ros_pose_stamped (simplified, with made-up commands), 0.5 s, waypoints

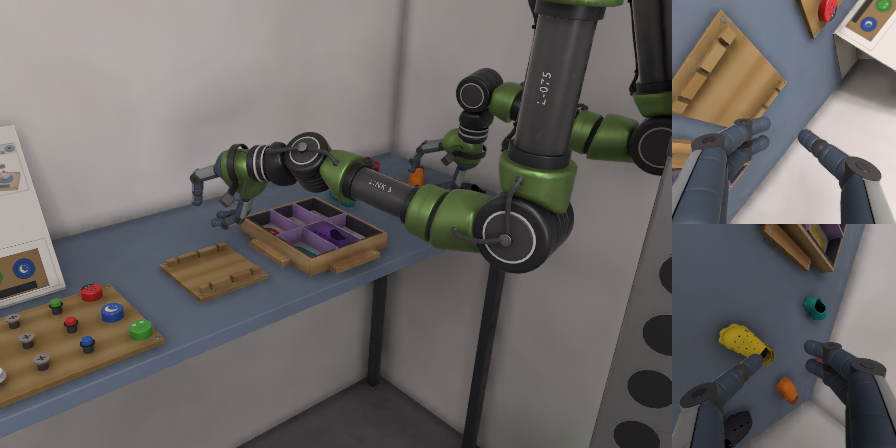R 397 -260 98, 69 -8 -72, 72 8 68, 45, tips 0 -32 146, 12 30 147, -12 31 147. L 619 196 131, 67 -3 -74, 71 31 63, 30, tips 0 24 145, 12 -23 147, -12 -23 147. Base. Camera -73 990 594, 44 -79 -42, -87 -50 4
right_pose: {position: {x: 0.3971, y: -0.2601, z: 0.0978}, orientation: {x: 0.638, y: 0.673, z: 0.225, w: 0.299}}
right_gripper: {position: 0.0451}
right_thumb: {thumb_x: 0.0000, thumb_y: -0.0317, thumb_z: 0.1458}
right_index: {index_x: 0.0115, index_y: 0.0301, index_z: 0.1468}
right_middle: {middle_x: -0.0115, middle_y: 0.0309, middle_z: 0.1468}
left_pose: {position: {x: 0.6186, y: 0.1961, z: 0.1313}, orientation: {x: 0.551, y: 0.754, z: 0.199, w: 0.297}}
left_gripper: {position: 0.0298}
left_thumb: {thumb_x: 0.0000, thumb_y: 0.0242, thumb_z: 0.1451}
left_index: {index_x: 0.0115, index_y: -0.0227, index_z: 0.1468}
left_middle: {middle_x: -0.0115, middle_y: -0.0228, middle_z: 0.1467}
base: {forward: 0.0000, left: 0.0000, turn_left: 0.000}

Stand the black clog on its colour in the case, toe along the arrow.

right_pose: {position: {x: 0.3588, y: -0.3694, z: 0.0849}, orientation: {x: 0.387, y: 0.912, z: 0.041, w: 0.130}}
right_gripper: {position: 0.0459}
right_thumb: {thumb_x: 0.0000, thumb_y: -0.0319, thumb_z: 0.1459}
right_index: {index_x: 0.0115, index_y: 0.0298, index_z: 0.1470}
right_middle: {middle_x: -0.0115, middle_y: 0.0307, middle_z: 0.1468}
left_pose: {position: {x: 0.6189, y: 0.1960, z: 0.1311}, orientation: {x: 0.551, y: 0.754, z: 0.199, w: 0.297}}
left_gripper: {position: 0.0294}
left_index: {index_x: 0.0115, index_y: -0.0228, index_z: 0.1467}
left_middle: {middle_x: -0.0115, middle_y: -0.0229, middle_z: 0.1467}
base: {forward: 0.0001, left: 0.0001, turn_left: 0.000}
